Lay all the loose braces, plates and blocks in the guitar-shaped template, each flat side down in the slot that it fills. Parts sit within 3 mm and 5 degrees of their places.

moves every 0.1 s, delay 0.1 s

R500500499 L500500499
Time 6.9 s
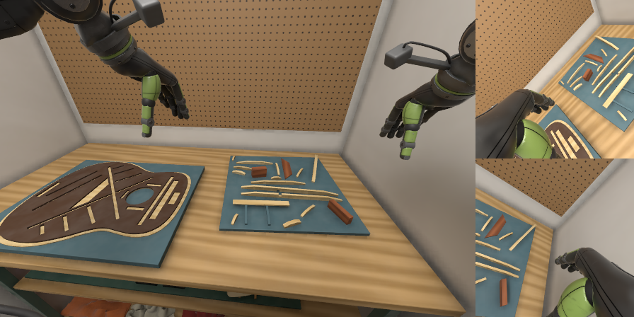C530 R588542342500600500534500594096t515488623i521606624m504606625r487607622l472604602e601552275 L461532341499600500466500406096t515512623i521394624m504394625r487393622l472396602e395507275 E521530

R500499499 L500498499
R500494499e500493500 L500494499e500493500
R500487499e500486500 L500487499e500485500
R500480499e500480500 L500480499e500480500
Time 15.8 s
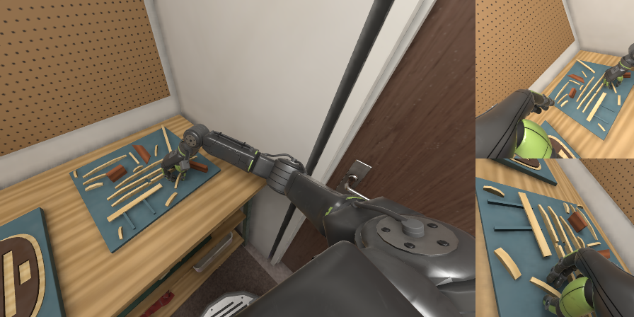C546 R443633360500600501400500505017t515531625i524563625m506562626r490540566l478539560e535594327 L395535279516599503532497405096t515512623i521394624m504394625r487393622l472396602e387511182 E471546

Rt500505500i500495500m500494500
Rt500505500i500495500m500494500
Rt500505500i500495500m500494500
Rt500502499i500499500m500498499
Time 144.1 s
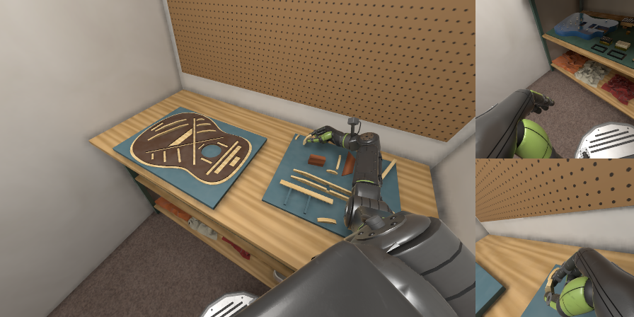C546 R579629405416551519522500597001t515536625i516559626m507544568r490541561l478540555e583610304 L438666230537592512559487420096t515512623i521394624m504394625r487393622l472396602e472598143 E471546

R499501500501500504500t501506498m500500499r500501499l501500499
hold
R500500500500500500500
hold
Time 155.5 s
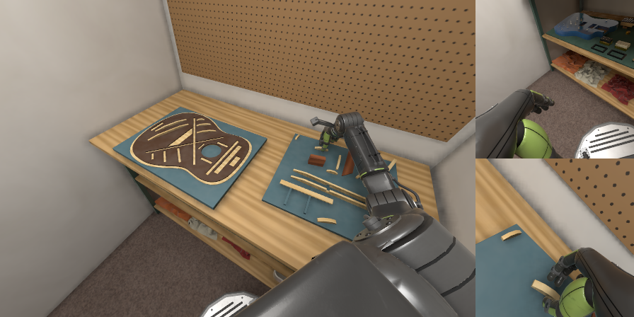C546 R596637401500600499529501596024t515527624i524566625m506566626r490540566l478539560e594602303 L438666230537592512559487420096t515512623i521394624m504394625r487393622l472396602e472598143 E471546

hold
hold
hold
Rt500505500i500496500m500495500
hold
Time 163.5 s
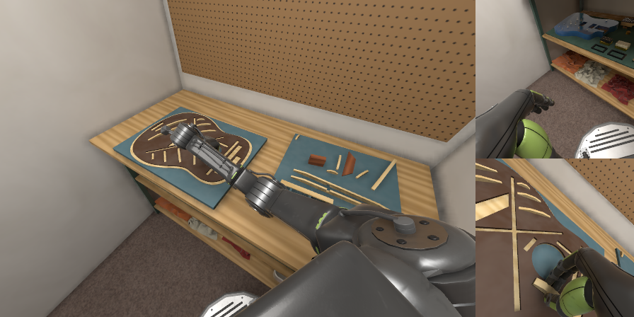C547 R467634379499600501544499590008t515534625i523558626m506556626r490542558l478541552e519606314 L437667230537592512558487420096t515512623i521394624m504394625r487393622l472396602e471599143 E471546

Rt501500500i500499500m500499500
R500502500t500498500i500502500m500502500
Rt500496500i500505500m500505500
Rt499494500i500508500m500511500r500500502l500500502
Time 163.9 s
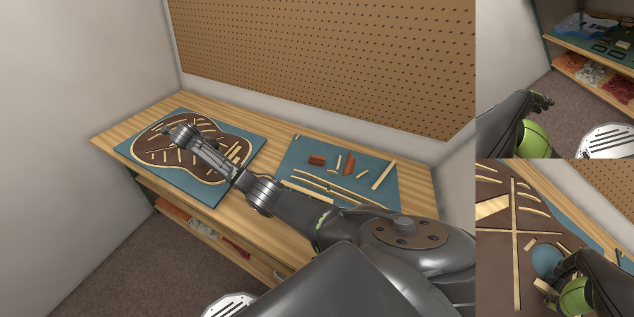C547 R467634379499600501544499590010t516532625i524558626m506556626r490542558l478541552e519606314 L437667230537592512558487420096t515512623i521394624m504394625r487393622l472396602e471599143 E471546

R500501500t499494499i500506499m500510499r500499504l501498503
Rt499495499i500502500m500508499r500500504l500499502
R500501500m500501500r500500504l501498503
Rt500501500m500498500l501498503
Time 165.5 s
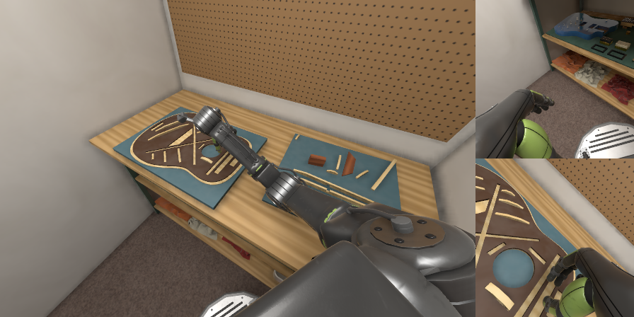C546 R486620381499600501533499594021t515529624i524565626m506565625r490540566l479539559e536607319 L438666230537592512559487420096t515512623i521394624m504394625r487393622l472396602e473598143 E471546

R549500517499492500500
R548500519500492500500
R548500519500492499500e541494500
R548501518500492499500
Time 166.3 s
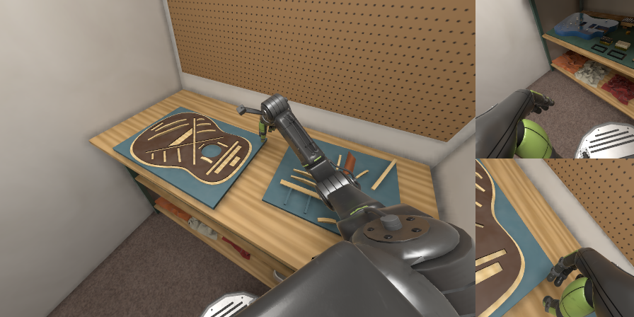C546 R528619397499600500509500600021t515529624i524565626m506565625r490540566l479539559e569604318 L438666230537592512559487420096t515512623i521394624m504394625r487393622l472396602e472598143 E471546

R550500504500491500500
R551501499500491500500
R550500494500491500500
R549500489500491500500
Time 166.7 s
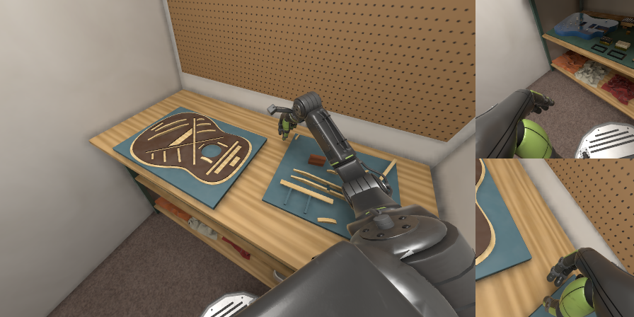C546 R550619399499600500495500600021t515529624i524565626m506565625r490540566l479539559e585600312 L438666230537592512559487420096t515512623i521394624m504394625r487393622l472396602e472598143 E471546

R547500484500491500500
R546500480500492499500
R545500477500492499500
R544500475500492500500
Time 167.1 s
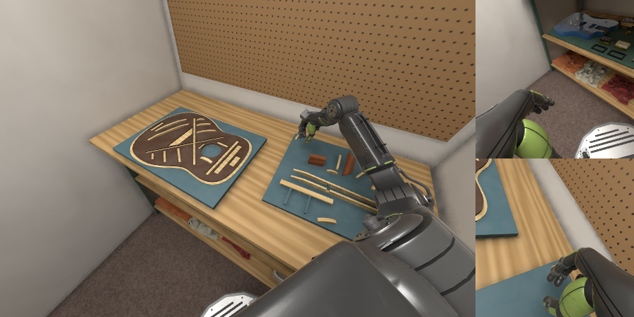C546 R572619393499600500482500598021t515529624i524565626m506565625r490540566l479539559e599597302 L438666230537592512559487420096t515512623i521394624m504394625r487393622l472396602e472598143 E471546

R543500474500492500500
R542500474499492499500
R543500473499492499500
R543501474499492499500
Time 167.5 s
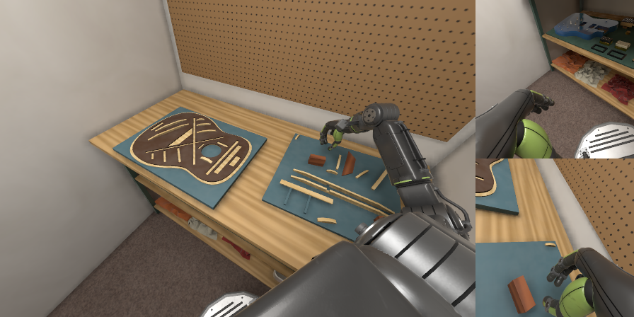C546 R591619382500600501470499596021t515529624i524565626m506565625r490540566l479539559e606597290 L438666230537592512559487420096t515512623i521394624m504394625r487393622l472396602e472598143 E471546

R544501475499492499500
R546501478499491500500
R547503481499491500500
R544507486500492499500
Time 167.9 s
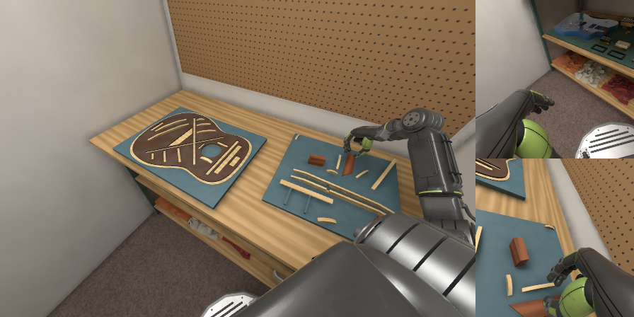C546 R611619371499600500459500591021t515529624i524565626m506565625r490540566l479539559e609597283 L438666230537592512559487420096t515512623i521394624m504394625r487393622l472396602e472598143 E471546

R537512491500493499500
R526514495499495499500
R513515498
R504512500
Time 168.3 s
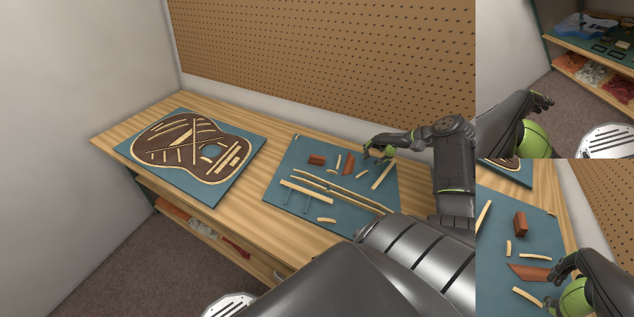C546 R628624366500600500449500586021t515529624i524565626m506565625r490540566l479539559e611594284 L438666230537592512559487420096t515512623i521394624m504394625r487393622l472396602e472598143 E471546

hold
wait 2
R499501500
hold
R497501500
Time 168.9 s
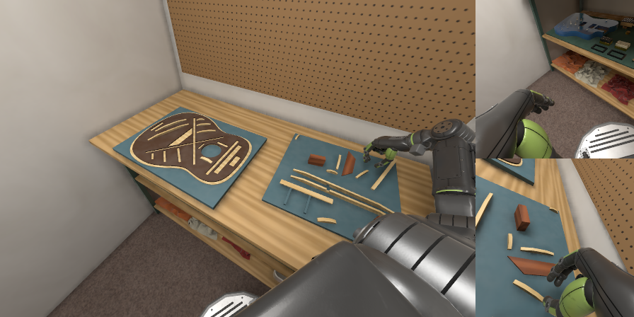C546 R629627366500600500449500586021t515529624i524565626m506565625r490540566l479539559e611594283 L438666230537592512559487420096t515512623i521394624m504394625r487393622l472396602e472598143 E471546

hold
hold
hold
R496505498t501502500i500497500m500499500
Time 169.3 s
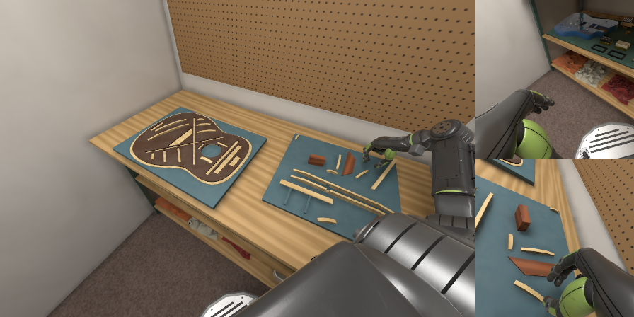C546 R628627366500600500449501586021t515529624i524565626m506565625r490540566l479539559e611595283 L438666230537592512559487420096t515512623i521394624m504394625r487393622l472396602e472598143 E471546

R493511496501501500500t501506499i500495499m500497499r500501498l500501498
R492515495501502500500t500502500i500498499m500499500r501500500l500501500
R493517496t500499501i500502500r500500501
R495518498
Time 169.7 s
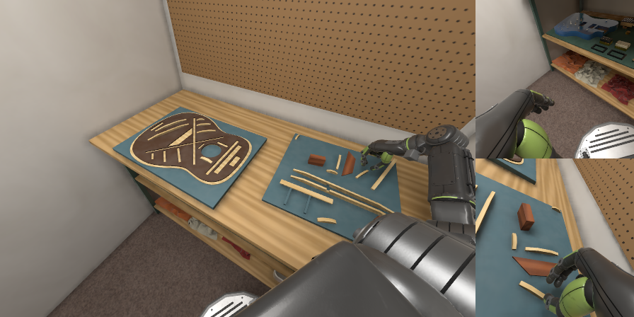C546 R626631365500600500451500587014t515532624i524561625m506563625r490541565l478539558e609598280 L438666230537592512559487420096t515512623i521394624m504394625r487393622l472396602e472598143 E471546

R498517500
R499513500
R499509500
R499505500
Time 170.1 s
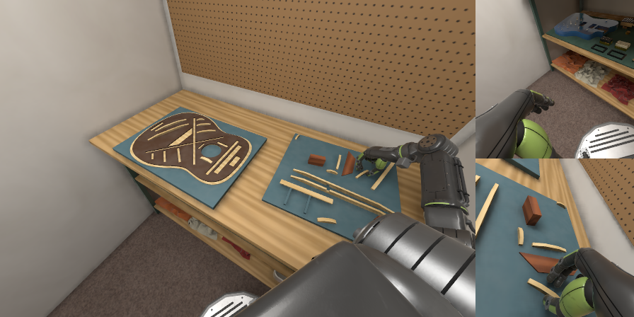C546 R625638364500600500451500587019t515530625i524564625m506564625r490540566l478540559e608601279 L438666230537592512559487420096t515512623i521394624m504394625r487393622l472396602e472598143 E471546

hold
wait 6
Rt500507500i500495500m500495500
hold
Rt500507500i500494500m500495500
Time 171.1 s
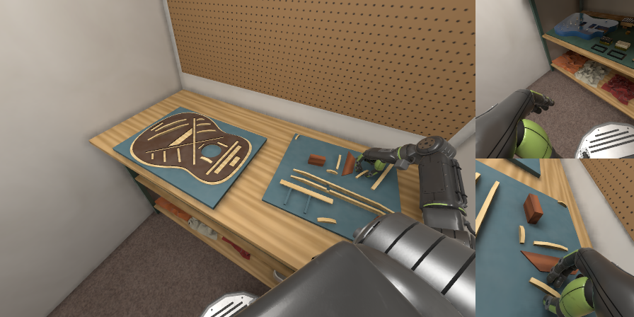C546 R625639364500600500451500587013t515533625i524561626m506561625r490540566l478540559e608601279 L438666230537592512559487420096t515512623i521394624m504394625r487393622l472396602e472598143 E471546

Rt500506499i500494500m500495500
Rt500506500i500494500m500495500
R499500500t500503499i500498499m500499500
R499500500t501508497i499497498m500499498r500500499l501500499
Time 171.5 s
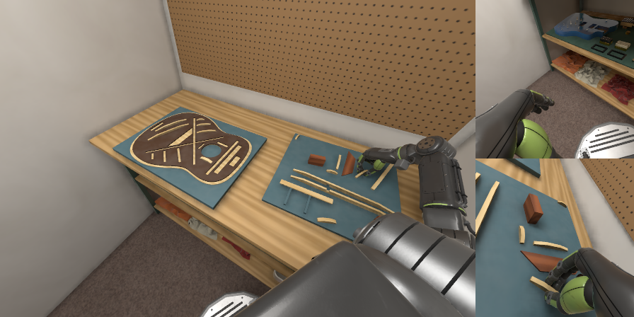C546 R625639364500600500451500587005t515537625i524557626m507557626r490540566l478540559e608601279 L438666230537592512559487420096t515512623i521394624m504394625r487393622l472396602e472598143 E471546

Rt501510496i499497498m499498498r500500497l501500497
R499498500t501510497i499495499m499496498
R499494500r500500497l500500498
R499489501r500500497l500500498
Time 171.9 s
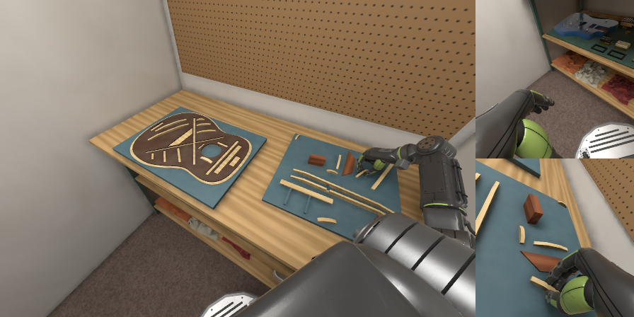C546 R625638364500600500451500587004t515538625i524557626m506558625r490540563l479540557e608601279 L438666230537592512559487420096t515512623i521394624m504394625r487393622l472396602e472598143 E471546

R499483501
R499476500i499495498r500500497l501501498
R499471500
R499472500r500501498l500501498
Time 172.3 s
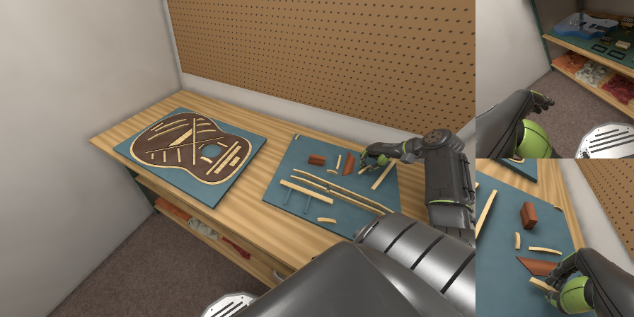C546 R626629364500600501451500587004t515538625i524556626m506557625r490540560l479540554e610598280 L438666230537592512559487420096t515512623i521394624m504394625r487393622l472396602e472598143 E471546

R498476500
R499482500
R499489500r500501499
R499494500
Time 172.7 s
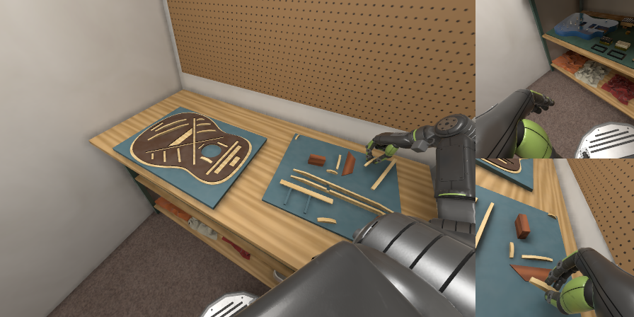C546 R626620364500600501451500587004t515538625i524556626m506557625r490541559l478541553e611595281 L438666230537592512559487420096t515512623i521394624m504394625r487393622l472396602e472598143 E471546

hold
hold
hold
B501502498
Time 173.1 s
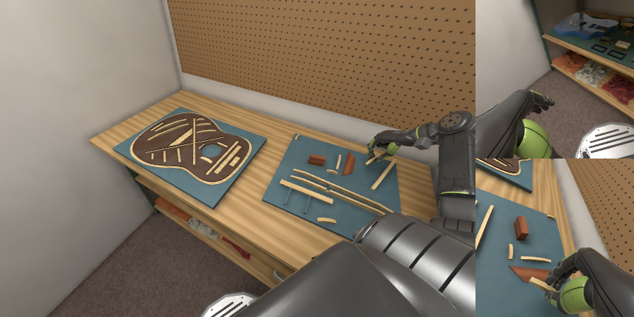C546 R626618364500600501451500587004t515538625i524556626m506557625r490542558l478541553e611595281 L438666230537592512559487420096t515512623i521394624m504394625r487393622l472396602e472598143 E471546

B505507491
B511514481
R496499501500500500500 B517521471
B523528462
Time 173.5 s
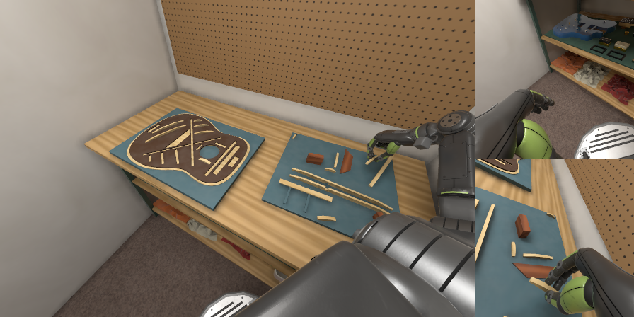C546 R625619362500600501454499589004t515538625i524556626m506557625r490542558l478541553e607595280 L433667234537592511556487418096t515512623i521394624m504394625r487393622l472396602e463599146 E471546

B528534454
B533540447
B537544440
B540547435
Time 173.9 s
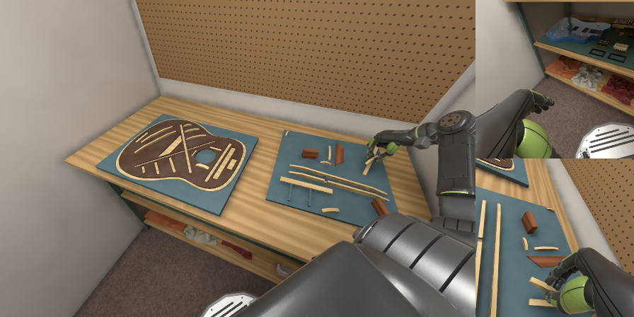C546 R625616361500600501454499589004t515538625i524556626m506557625r490542558l478541553e610592281 L433664234537592511556487418096t515512623i521394624m504394625r487393622l472396602e468596145 E471546

B542549431
B544551429
B545552428
B545552428
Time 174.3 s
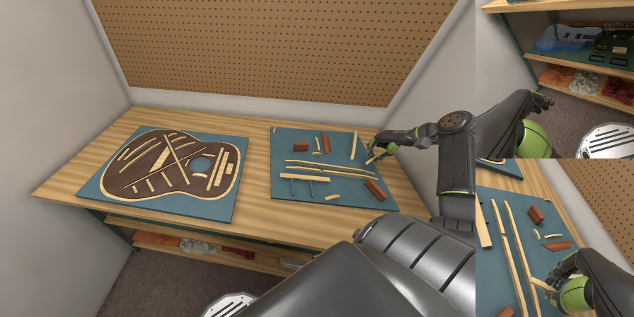C546 R627621361500600501453499588004t515538625i524556626m506557625r490542558l478541553e612597281 L435668231537592511557487419096t515512623i521394624m504394625r487393622l472396602e473601142 E471546

B544551429
B542549432
B539546437
B535541443
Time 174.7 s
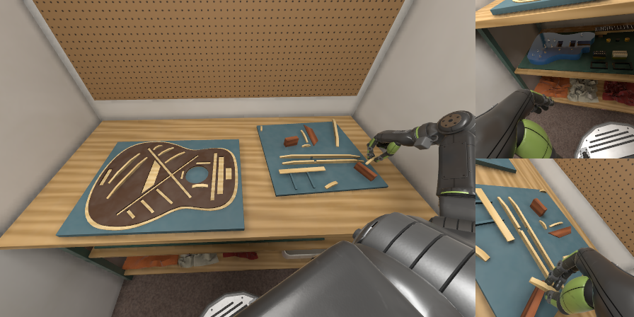C546 R628619361500600501456499590004t515538625i524556626m506557625r490542558l478541553e610595279 L434667237538592510554487417096t515512623i521394624m504394625r487393622l472396602e463599149 E471546

B531537449
B526532457
B520525466
B514518475
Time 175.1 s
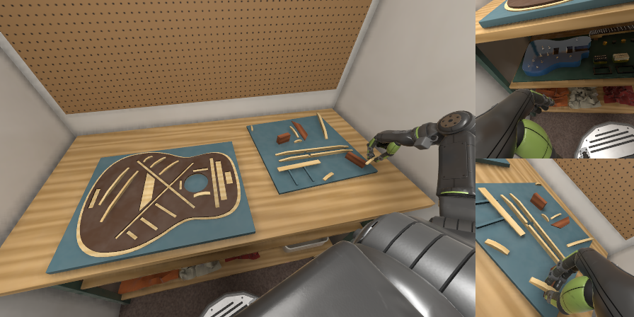C546 R625619366500600501453499588004t515538625i524556626m506557625r490542558l478541553e611595284 L435667236537592511557487419096t515512623i521394624m504394625r487393622l472396602e470599147 E471546

B509512484
hold
hold
hold
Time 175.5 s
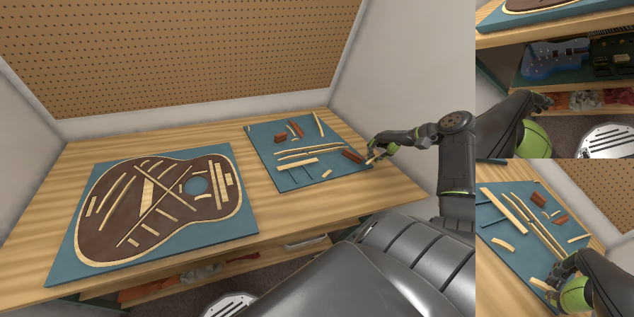C546 R629612364500600501452499588004t515538625i524556626m506557625r490542558l478541553e615588281 L441660231537592512558487420096t515512623i521394624m504394625r487393622l472396602e474592144 E471546

hold
hold
R497500500
R490501497500497500500
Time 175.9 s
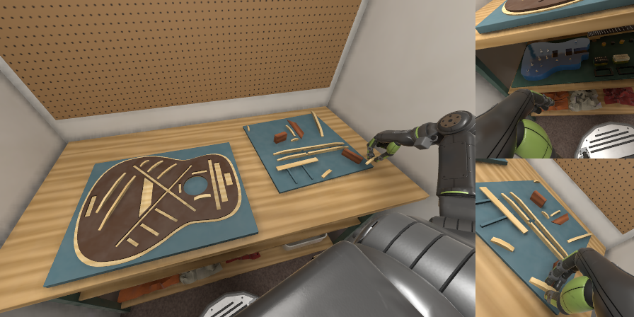C546 R629612364500600501452499588004t515538625i524556626m506557625r490542558l478541553e614588281 L440660231537592512558487420096t515512623i521394624m504394625r487393622l472396602e473592144 E471546

R481501494500494500500
R471501491500491500500
R462501489500488500500
R455501487500486500500
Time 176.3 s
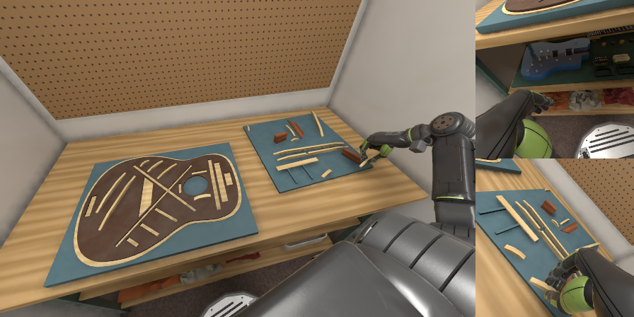C546 R617612360500600501441499581004t515538625i524556626m506557625r490542558l478541553e612592278 L440660231537592512558487420096t515512623i521394624m504394625r487393622l472396602e473592144 E471546

R450501485499485501500
R449501484499484501500
R449501484499484501500
R449502485500484501500
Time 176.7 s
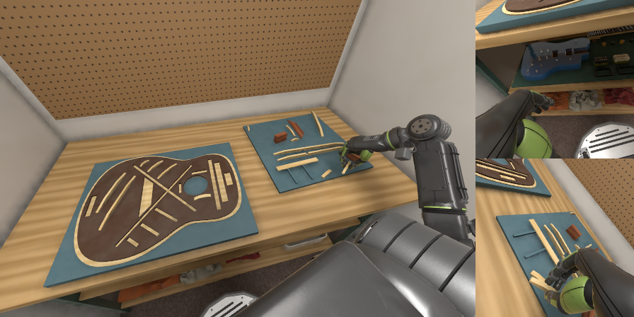C546 R596612354500600500424499565004t515538625i524556626m506557625r490542558l478541553e610597275 L440660231537592512558487420096t515512623i521394624m504394625r487393622l472396602e473592144 E471546

R449501485500484501500
R448501484499484501500
R449501485499484501500
R449501485500484501500
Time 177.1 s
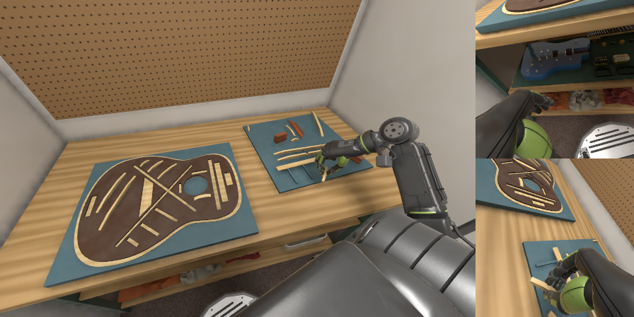C546 R574612347499600500410499544004t515538625i524556626m506557625r490542558l478541553e608599275 L440660231537592512558487420096t515512623i521394624m504394625r487393622l472396602e474592144 E471546

R450501485500484501500
R450501485500484501500
R449501486500484501500
R449501485499484501500
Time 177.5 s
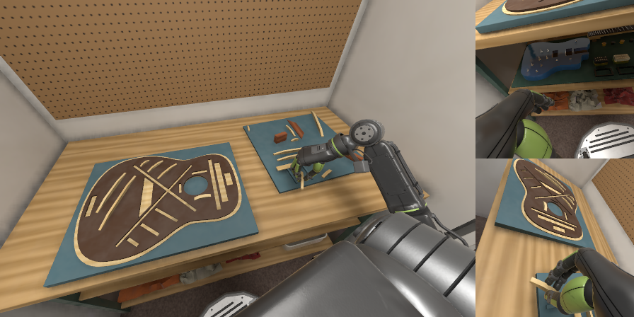C546 R555612341499600500403499524004t515538625i524556626m506557625r490542558l478541553e607600279 L440660231537592512558487420096t515512623i521394624m504394625r487393622l472396602e474592144 E471546

R450501485499484501500
R450501486500484501500
R450501486500484501500
R450501486500484501500e479503530
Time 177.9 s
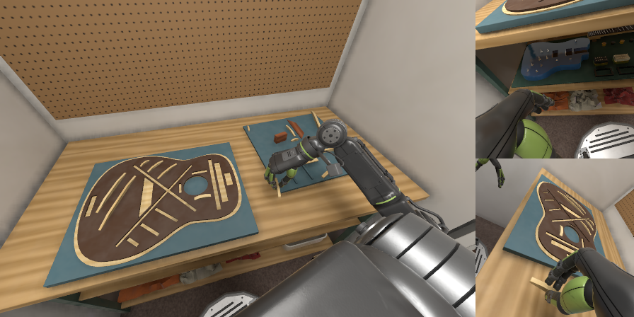C546 R533612335499600500400499500004t515538625i524556626m506557625r490542558l478541553e604598289 L440660231537592512558487420096t515512623i521394624m504394625r487393622l472396602e474592144 E471546

R450501486500485501500e471507531
R449501486500485501500e464510530
R450501486499484501500e458511528
R450500487499484501500
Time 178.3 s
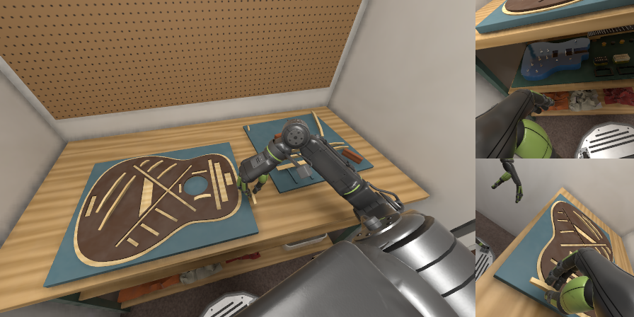C546 R511612328499600499403498476004t515538625i524556626m506557625r490542558l478541553e592600302 L440659231537592512558487420096t515512623i521394624m504394625r487393622l472396602e474592144 E471546

R450501487500484501500
R449501486500485501500
R449501486500485501500
R450500486500484501500
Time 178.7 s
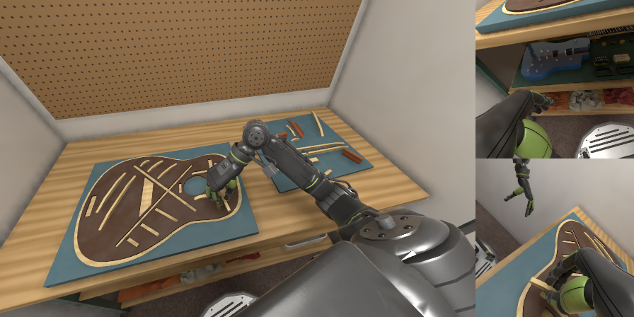C546 R486612321499600498413498451004t515538625i524556626m506557625r490542558l478541553e565604314 L440660231537592512558487420096t515512623i521394624m504394625r487393622l472396602e474592144 E471546

R450500486500484501500
R450501485500484501500t503509497i498494498m500496499r500501499e446498506
R450501485499485501500
R450501485499485501500
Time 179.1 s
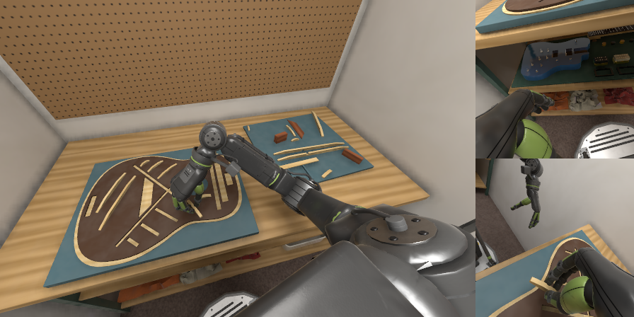C546 R467612315499600497426498433004t515538625i524556626m506557625r490542557l478541553e548603317 L440660231537592512558487420096t515512623i521394624m504394625r487393622l472396602e474592144 E471546

R450502486500484501500e455479508
R451505486500484501500e460470512
R453509487500485501500e462469509
R462517489500488501500e466481499
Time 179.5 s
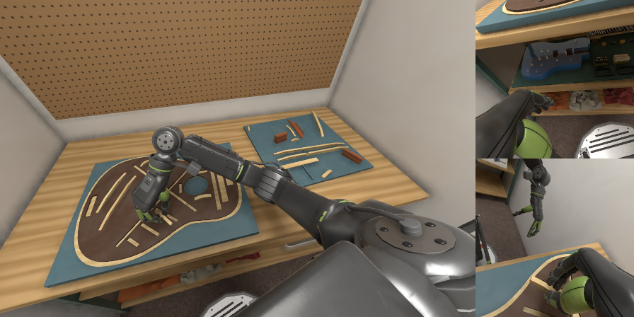C546 R445614309500600497444497417004t516538625i523556626m506557625r490542557l478541553e527595321 L440660231537592512558487420096t515512623i521394624m504394625r487393622l472396602e474592144 E471546

R473522492499492501500e474494492
R486521496499496501500
R495516499t501509497
R500510500
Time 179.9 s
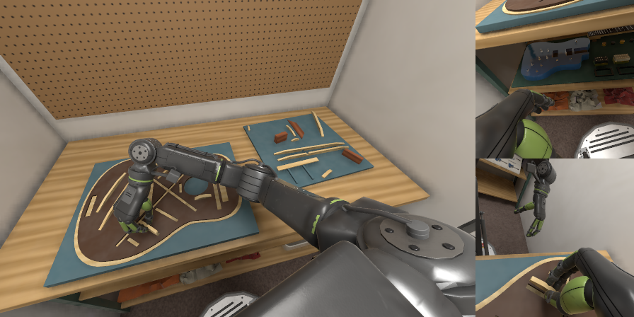C546 R435622306500600496453496412004t515538625i523556626m506557625r490542557l478541553e515590318 L441660231537592512558487420096t515512623i521394624m504394625r487393622l472396602e474592144 E471546

hold
R501501500501500501500
hold
hold
